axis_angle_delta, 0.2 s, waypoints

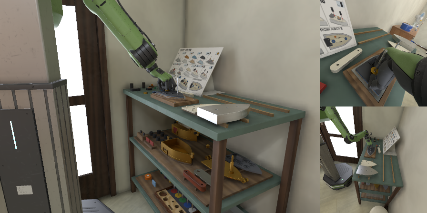R 339 -505 836, 21 -20 -96, -64 -77 2, 15, tips 16 25 107, 17 66 107, 7 44 68, -10 40 61. Base. Camera -768 -402 1050, 96 -5 -26, -6 -100 -1

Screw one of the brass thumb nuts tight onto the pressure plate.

position: 0.0 -0.1 0.0; rotation: -0.07 0.02 1.00 23.0; gripper: 1.6; thumb: 0.0 -0.1 0.0; index: 0.0 0.1 0.0; middle: 0.0 0.0 0.2; ring: 0.0 0.0 0.1
base: 0.0 0.0 0.0
